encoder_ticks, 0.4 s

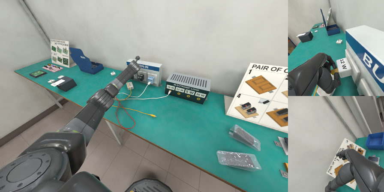R joints 101 62 -52 121 -133 90 -35, 537 -289 432, 86 45 -24, 41 -89 -18, 96, tips 15 -12 123, 21 106 124, 4 106 125, -13 107 122, -28 104 102. L joints 72 33 -42 49 9 -84 107, 690 511 57, 42 9 -90, 12 -99 -4, 4, tips 17 -33 106, 18 -60 109, 7 -45 63, -10 -43 56, -22 -42 51. Torso joints 214. Base. Head 28 37. Camera 127 41 506, 63 38 -68, 47 -88 -6
3193,2755,1453,3427,534,3075,1654,96,15,-12,123,21,106,124,4,106,125,-13,107,122,-28,104,102,2870,2428,1565,2605,2150,1095,3269,4,17,-33,106,18,-60,109,7,-45,63,-10,-43,56,-22,-42,51,214,0,0,2048,2370,2466

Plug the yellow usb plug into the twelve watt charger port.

3194,2754,1453,3426,535,3075,1653,96,15,-12,123,21,106,124,4,106,125,-13,107,122,-28,104,102,2837,2461,1566,2674,2155,1117,3309,0,22,-50,97,22,-41,96,7,-45,63,-10,-43,55,-21,-41,51,214,0,0,2048,2370,2466
